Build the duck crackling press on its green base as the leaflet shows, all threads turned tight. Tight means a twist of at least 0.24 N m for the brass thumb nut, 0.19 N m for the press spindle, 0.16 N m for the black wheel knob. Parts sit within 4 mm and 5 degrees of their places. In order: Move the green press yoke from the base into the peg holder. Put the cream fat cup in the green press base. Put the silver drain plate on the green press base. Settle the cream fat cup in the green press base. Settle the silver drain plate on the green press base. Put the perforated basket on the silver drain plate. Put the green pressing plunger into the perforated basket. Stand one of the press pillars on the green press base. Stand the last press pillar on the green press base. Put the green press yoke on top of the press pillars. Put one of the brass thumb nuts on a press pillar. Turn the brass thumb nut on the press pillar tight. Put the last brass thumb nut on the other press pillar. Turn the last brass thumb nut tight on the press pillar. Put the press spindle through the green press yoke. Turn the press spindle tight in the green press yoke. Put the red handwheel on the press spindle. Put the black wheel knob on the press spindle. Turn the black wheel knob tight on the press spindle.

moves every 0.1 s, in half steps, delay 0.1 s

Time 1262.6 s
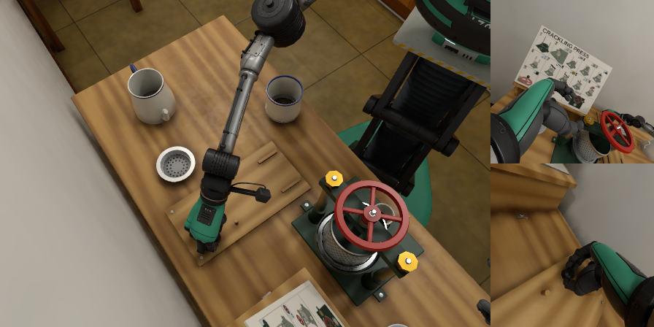C565 R476720304500600501459501409022t515527624i524563625m506563625r490540565l479539558e513646402 L587647266419542540544500590053t514487625i523420626m506419626r490460566l479461560e708638314

Rt501512497i499494498r500500497l501500497
hold
Rr500500497
R502494499t501513497m500494498r500500497l500500498
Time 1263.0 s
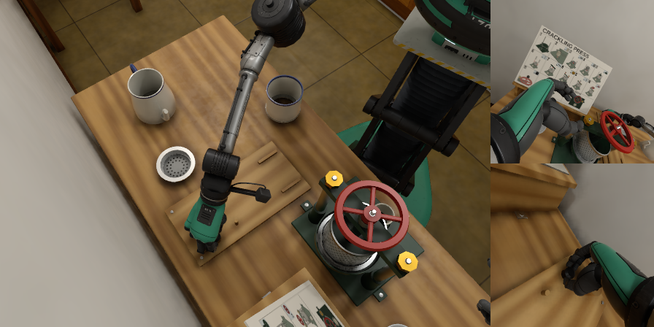C565 R476720304500600501459501409021t515527624i524563625m506563625r490540561l479539555e513646402 L587647266419542540544500590053t514487625i523420626m506419626r490460566l479461560e708637314

R503472500
R506444501r500501497l500501498
R526416500e471466531
R550400498t501515496i499493498m499493498l500501498e468460534
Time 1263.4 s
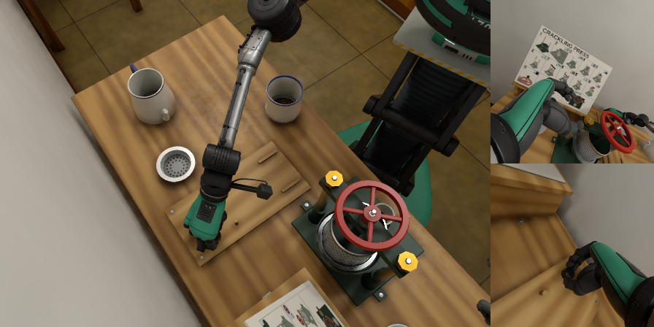C565 R477713304500600501459501409021t515527624i524563625m507563625r490540558l479540553e511645404 L586647266419542540544500590053t514487625i523420626m506419626r490460566l479461560e708638314

R564394497t502516496i499492498m499492498r500501499l500501499
R569394496t502517495m500492497l500501499
R569392493m500492497r499502499l500501499
R568394492
